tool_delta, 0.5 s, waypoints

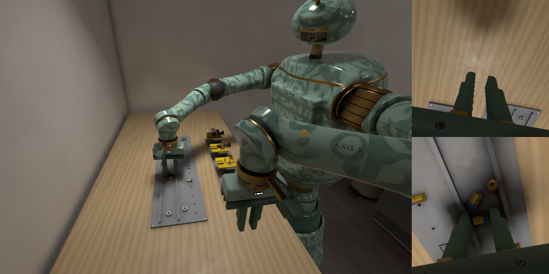R -131 476 608, 0 100 0, -100 0 -8, 27. L 92 349 274, 0 100 0, -99 0 -17, 16. Base. Camera 495, 1 47 88, 100 -1 0

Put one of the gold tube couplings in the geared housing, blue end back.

R500499471500500500482 L500500500 B500500500
